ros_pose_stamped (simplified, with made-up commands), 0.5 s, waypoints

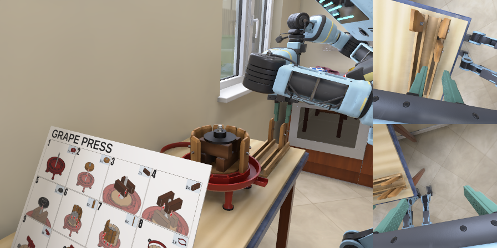R 466 -310 1114, 0 0 -100, 0 -100 0, 110. L 416 -15 957, 0 1 -100, -100 -1 0, 30. Base. Camera 149 1008 1264, 55 -78 -31, -82 -57 -1
right_pose: {position: {x: 0.4661, y: -0.3099, z: 1.1142}, orientation: {x: 1.000, y: 0.000, z: 0.000, w: 0.000}}
right_gripper: {position: 0.1100}
left_pose: {position: {x: 0.4156, y: -0.0149, z: 0.9575}, orientation: {x: -0.712, y: 0.703, z: 0.004, w: 0.002}}
left_gripper: {position: 0.0300}
base: {forward: 0.0000, left: 0.0000, turn_left: 0.000}

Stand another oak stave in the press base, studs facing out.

right_pose: {position: {x: 0.4663, y: -0.3095, z: 1.1140}, orientation: {x: 1.000, y: 0.000, z: 0.000, w: 0.000}}
left_pose: {position: {x: 0.4165, y: -0.0515, z: 0.9481}, orientation: {x: -0.711, y: 0.703, z: 0.001, w: 0.001}}
base: {forward: -0.0001, left: 0.0001, turn_left: 0.000}
